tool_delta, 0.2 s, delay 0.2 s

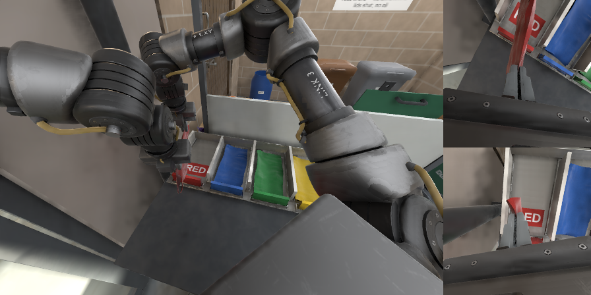R -148 344 483, -2 94 34, 100 0 7, 2. L -135 345 290, -2 94 35, 100 0 7, 2. Base. Head -32 43. Camera 564, 0 68 73, 100 0 0

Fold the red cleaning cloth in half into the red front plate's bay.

R513517506496500504498 L513509505496499504498 B500500500 E501500
